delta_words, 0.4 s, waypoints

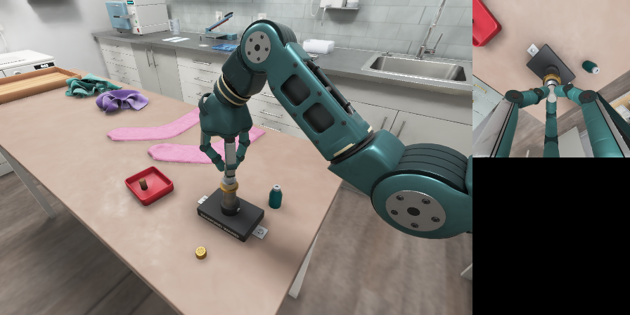R -23 301 375, 0 100 0, 95 0 -33, 10, tips 0 -12 151, 12 7 151, -12 7 151. Base. Camera 460, -1 60 80, 100 2 0

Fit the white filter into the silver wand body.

R right 1 down 14 tipaway 0 open 17t500527482i466481471m534481472
